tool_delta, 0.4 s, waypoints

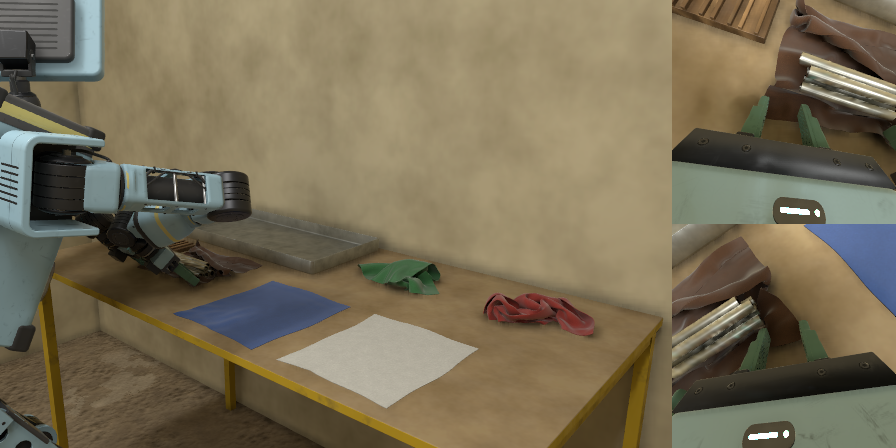R -363 546 1515, 63 71 33, 46 0 -89, 42. L -506 546 1636, 41 71 58, 81 0 -58, 42. Base. Camera 1366, 0 26 97, 100 -1 0

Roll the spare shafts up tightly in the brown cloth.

R495499505 L495499504
